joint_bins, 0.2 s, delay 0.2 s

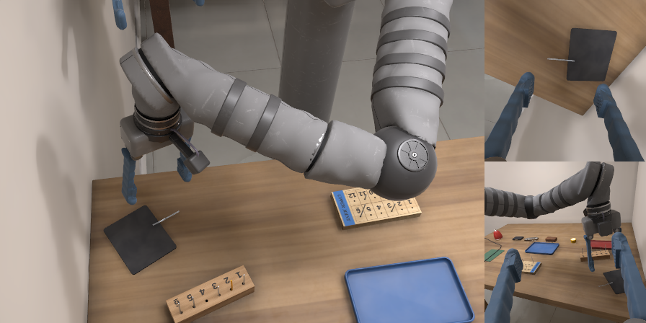R joints 29 31 -36 126 -100 55 -51, 399 69 294, 2 100 -7, 100 -2 2, 124. L joints 53 49 -50 110 111 -124 4, 516 261 113, 11 -6 -99, 99 3 11, 85. Camera 638 745 818, -30 -51 -80, -87 50 1

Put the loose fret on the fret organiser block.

128 128 128 128 128 128 128 255 126 127 128 127 125 130 126 175
